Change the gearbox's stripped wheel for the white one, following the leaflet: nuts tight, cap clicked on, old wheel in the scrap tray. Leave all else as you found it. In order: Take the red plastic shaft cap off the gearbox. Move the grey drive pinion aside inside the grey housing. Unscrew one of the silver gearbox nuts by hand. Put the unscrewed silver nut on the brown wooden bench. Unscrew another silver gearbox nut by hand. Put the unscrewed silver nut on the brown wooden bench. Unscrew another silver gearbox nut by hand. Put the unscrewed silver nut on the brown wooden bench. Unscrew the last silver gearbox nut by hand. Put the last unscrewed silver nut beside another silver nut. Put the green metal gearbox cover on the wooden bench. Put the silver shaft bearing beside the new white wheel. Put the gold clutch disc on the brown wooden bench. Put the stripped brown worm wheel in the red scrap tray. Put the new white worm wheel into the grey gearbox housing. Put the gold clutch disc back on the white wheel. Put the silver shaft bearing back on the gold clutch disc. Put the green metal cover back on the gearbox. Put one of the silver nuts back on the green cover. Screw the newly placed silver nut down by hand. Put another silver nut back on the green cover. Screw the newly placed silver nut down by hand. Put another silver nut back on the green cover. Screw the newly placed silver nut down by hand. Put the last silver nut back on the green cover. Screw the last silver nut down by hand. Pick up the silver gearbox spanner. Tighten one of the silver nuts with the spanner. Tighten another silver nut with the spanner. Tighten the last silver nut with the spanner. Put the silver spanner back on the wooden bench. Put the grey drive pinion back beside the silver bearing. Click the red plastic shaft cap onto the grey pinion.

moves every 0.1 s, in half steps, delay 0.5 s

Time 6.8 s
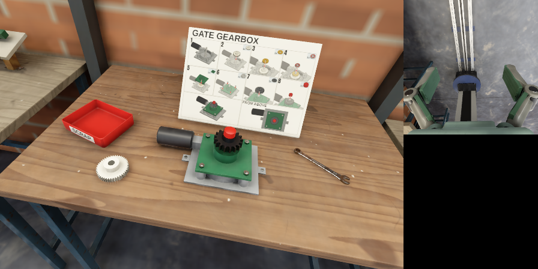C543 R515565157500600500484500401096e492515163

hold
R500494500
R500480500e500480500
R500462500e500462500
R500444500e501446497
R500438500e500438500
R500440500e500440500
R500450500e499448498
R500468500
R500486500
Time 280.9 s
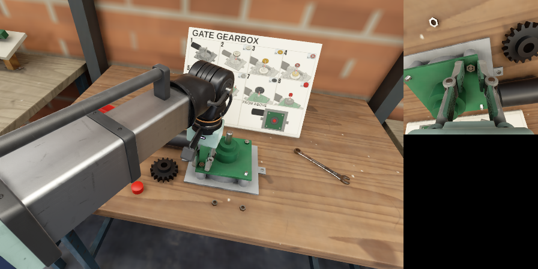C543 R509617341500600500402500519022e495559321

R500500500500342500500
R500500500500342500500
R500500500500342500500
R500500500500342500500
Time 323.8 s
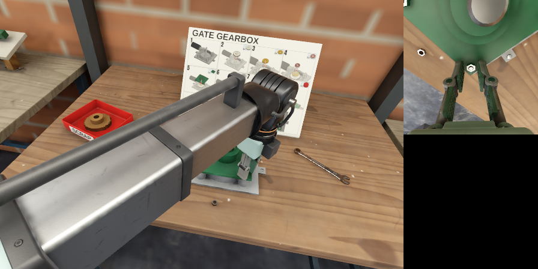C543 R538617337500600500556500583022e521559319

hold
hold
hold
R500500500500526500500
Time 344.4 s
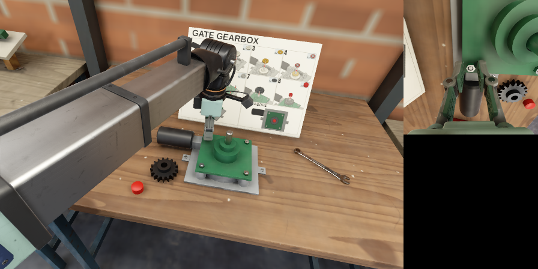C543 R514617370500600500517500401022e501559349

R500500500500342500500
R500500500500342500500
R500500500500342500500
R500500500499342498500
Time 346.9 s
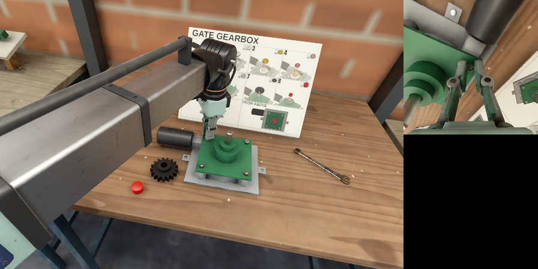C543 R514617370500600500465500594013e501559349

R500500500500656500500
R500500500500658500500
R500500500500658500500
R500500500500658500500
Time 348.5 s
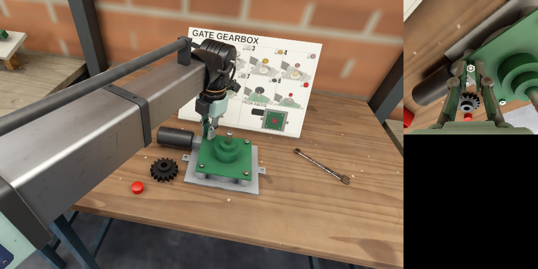C543 R514617370500600500547500412012e501559349

R500500500500658500500
R500500500500658500500
R500500500500658500500
R500500500500650500500
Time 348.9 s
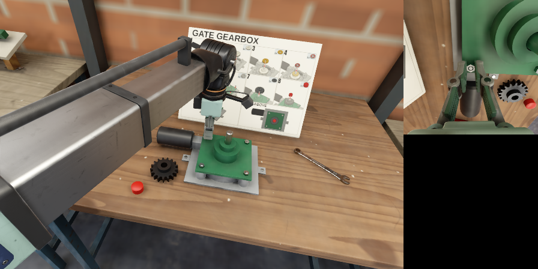C543 R514617370500600500463500407012e501559349

R500500500500610500500
R500500500500564500510
R500500500500526500509
hold
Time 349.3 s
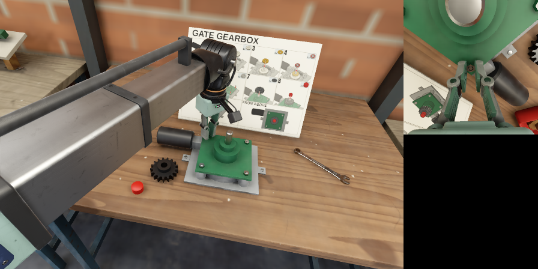C543 R514617370500600500405500469012e501559349

hold
R500500500500492500500
R500500500500452500500
R499500498500404500500
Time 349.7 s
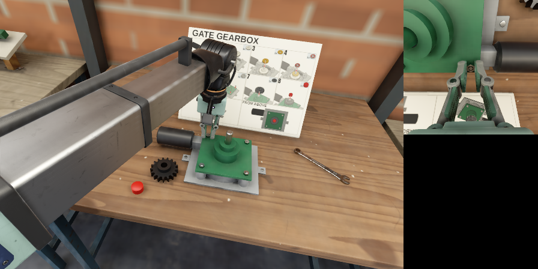C543 R514617370500600500401500516013e501559349

R500500500500368500500
R500500500500350500500
R500500500500344500500
R500500500500342500500
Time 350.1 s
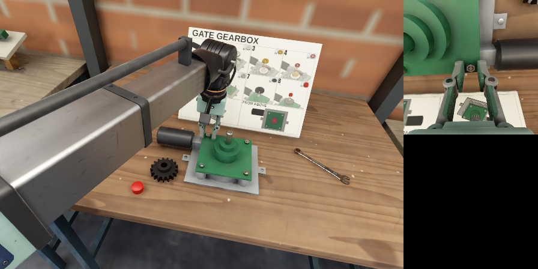C543 R514617370500600500401500511022e501559349

R500500500500342500500
R500500500500342500500
R500500500500342500500
R500500500500342500500
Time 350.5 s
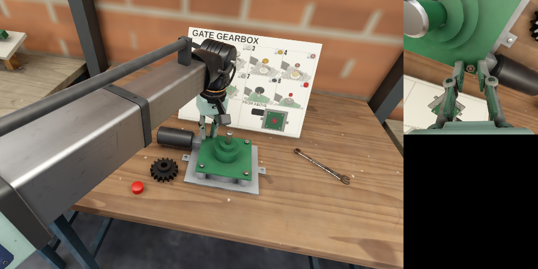C543 R514617370500600500421500439022e501559349

R500500500500342500500
R500500500500342500500
R500500500500342500500
R500500500500342500500
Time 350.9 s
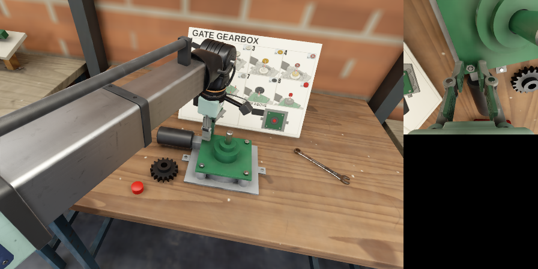C543 R514617370500600500485500401022e501559349

R500500500500342500500
R500500500500342500500
R500500500500342500500
R500500500500342500500
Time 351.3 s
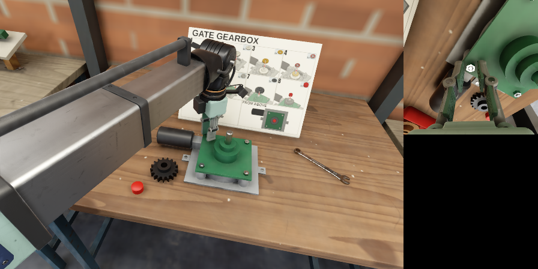C543 R514617370500600500566500425022e501559349

R500500500500342500500
R500500500500342500500
R500500500500342500500
R500500500500342500500
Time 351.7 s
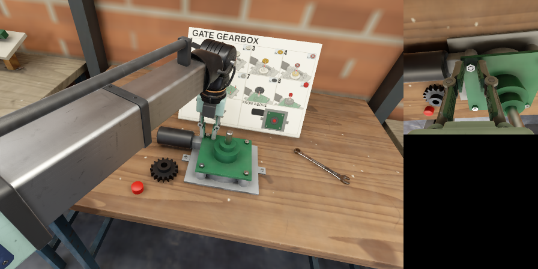C543 R514617370500600500599500513022e501559349

R500500500500342500500
R500500500500350500479
R500500500500390500500
hold
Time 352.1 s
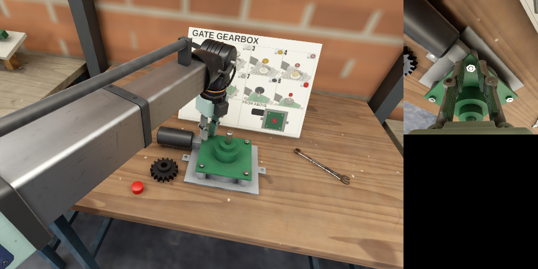C543 R514617370500600500554500584022e501559349

R500500500500474500500
R500500500500500500500
R500500500500546500500
R500500500500594500500
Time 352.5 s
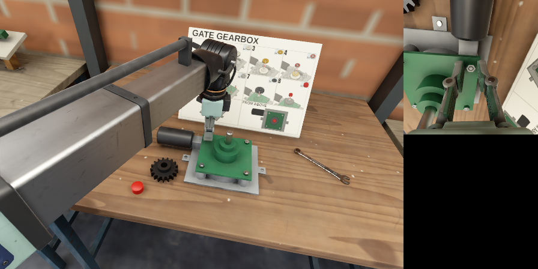C543 R514617370500600500476500597013e501559349

R500500500500632500500
R500500500500650500500
R500500500499656498500
R500500500499658498500
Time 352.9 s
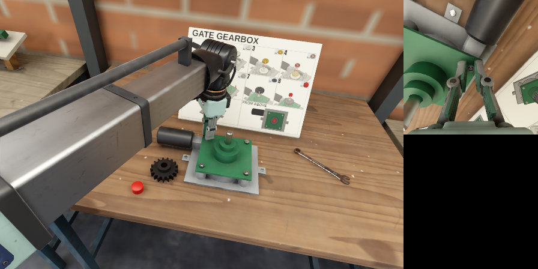C543 R514617370500600500471500596012e501559349

R500500500500658500500
R500500500500658500500
R500500500500658500500
R499500498500658500500
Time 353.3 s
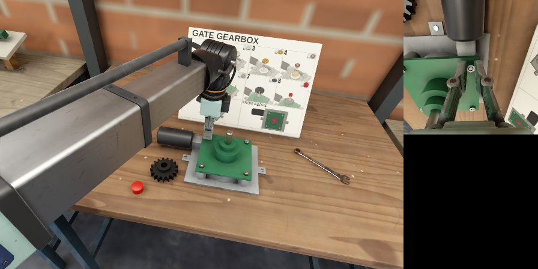C543 R514617370500600500535500593012e501559349

R499500498500658500500
R499500498500658500500
R499500498500658500500
R499500498500658500500
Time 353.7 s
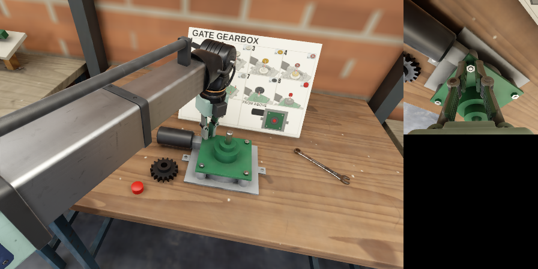C543 R514617370500600500597500523012e501559349

R499500498500658500500
R499500498500658500500
R499500498500658500500
R499500498500658500500
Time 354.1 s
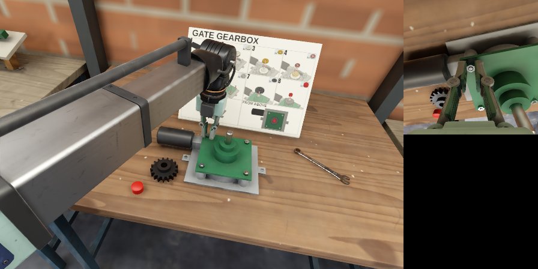C543 R514617370500600500586500449012e501559349

R499500498500658500500
R499500498500658500500
R500500500500658500500
R498500501500658500500
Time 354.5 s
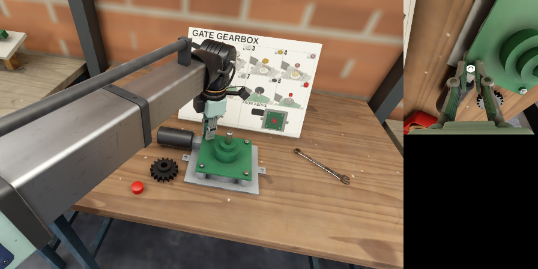C543 R514617370500600500516500401012e501559349

R498500501500658500500
R498500501500650500500
R500500500500610500500
hold
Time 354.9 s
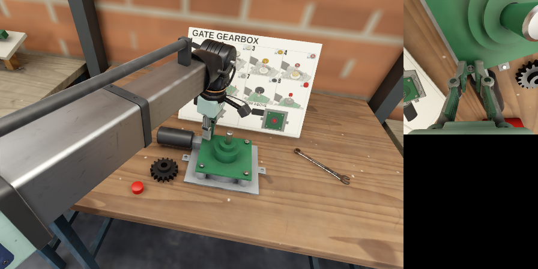C543 R514617370500600500427500432012e501559349

R500500500502526499500
hold
hold
R500500500500500500500
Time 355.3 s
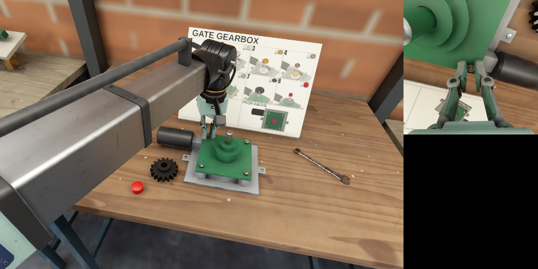C543 R514617370500600500400500499012e501560349

R500500500500500500510
R500500500500500500509
hold
hold
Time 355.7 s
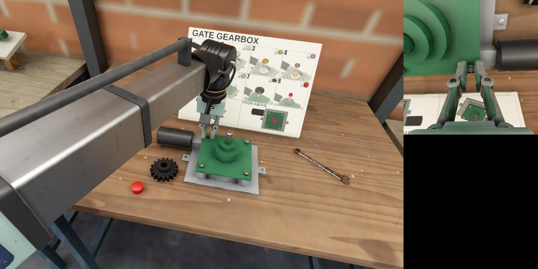C543 R514617370500600500401500517012e501560349

hold
hold
R500500500500474500500
R500500500500428500500
R500500500500384500500
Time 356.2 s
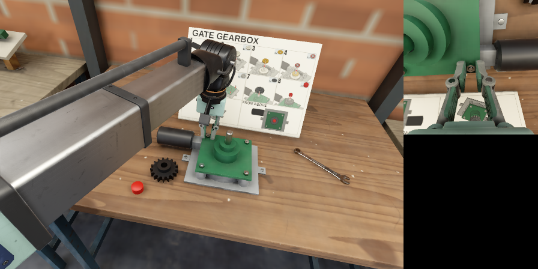C543 R514617370500600500401500517022e501560349

R500500500500358500500
R500500500500346500500
R500500500500344500500
R500500500500342500500
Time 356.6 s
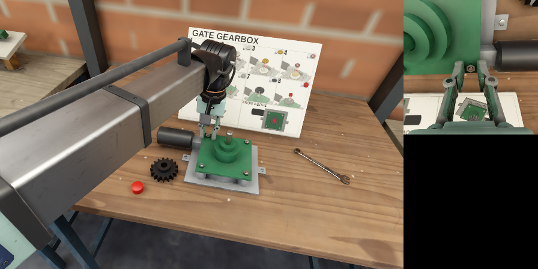C543 R514617370500600500400500496022e501560349

R500500500500342500500
R500500500500342500500
R500500500500342500500
R500500500500342500500
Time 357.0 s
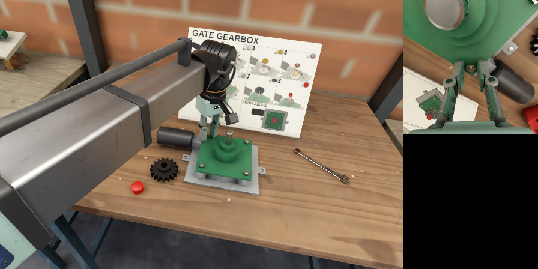C543 R514617370500600500428500431022e501560349

R500500500500342500500
R500500500500342500500
R500500500500342500500
R500500500500342500500
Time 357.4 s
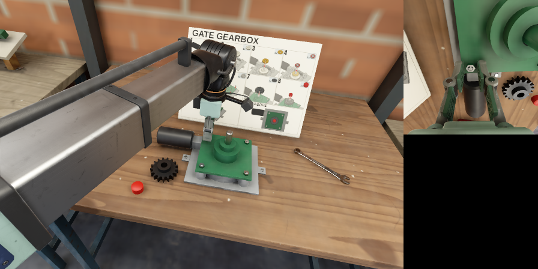C543 R514617370500600500506500400022e501560349

R500500500500342500500
R500500500500342500500
R500500500500342500500
R500500500500342500500
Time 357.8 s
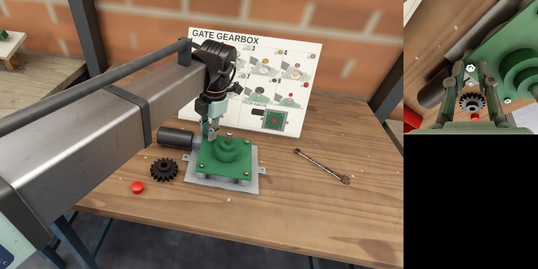C543 R514617370500600500580500441022e501560349

R500500500502342499500
R500500500502342499500
R500500500502342499500
R500500500500342500500
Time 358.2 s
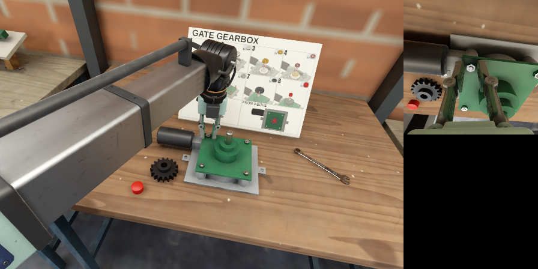C543 R514617370500600500597500523022e501560349

R500500500500342500500
R500500500500368500479
R500500500500414500500
hold
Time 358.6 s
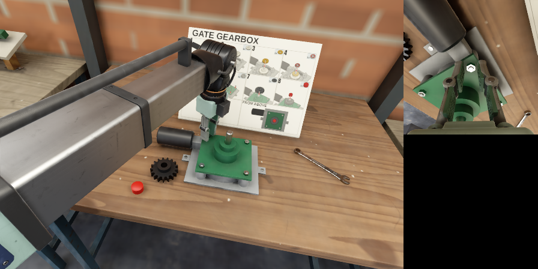C543 R514617370500600500535500594022e501560349

hold
R500500500500520500500
R500500500500570500500
R500500500500614500500
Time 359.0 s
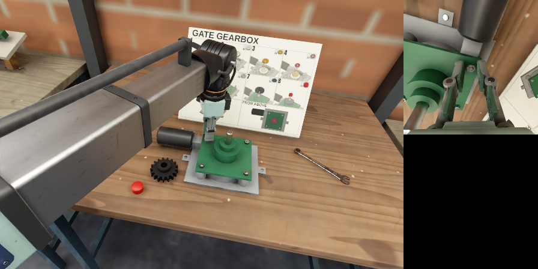C543 R514617370500600500472500596013e501560349

R500500500500642500500
R500500500500652500500
R500500500500656500500
R500500500500656500500
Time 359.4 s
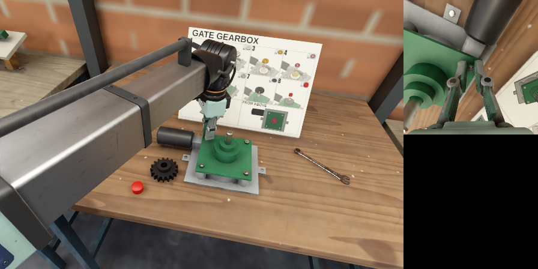C543 R514617370500600500485500599012e501560349

R500500500500656500500
R500500500500656500500
R500500500500656500500
R499500498500658500500
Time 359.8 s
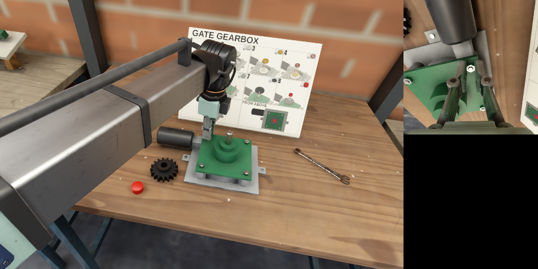C543 R514617370500600500563500578012e501560349

R499500498500658500500
R499500498500658500500
R499500498498656501500
R499500498499656503500
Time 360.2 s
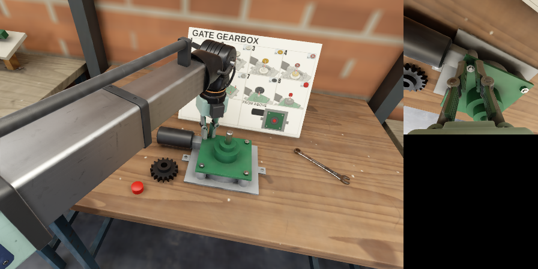C543 R514617370500600500599500514012e501560349

R499500498501656502500
R499500498500656500500
R499500498500656500500
R499500498500656500500
